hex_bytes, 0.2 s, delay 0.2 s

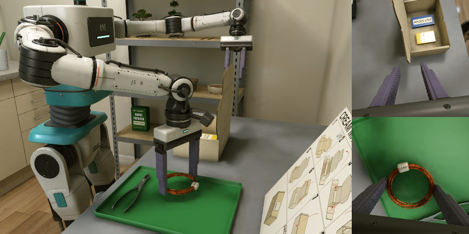R 4 418 697, 0 100 0, -72 0 -70, 102. L 233 226 1185, -12 88 -46, -95 3 31, 45. Base. Camera 454, 0 32 95, 100 1 0

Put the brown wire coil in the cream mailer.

8068017E88008008003FF800800800800800800A50800800800
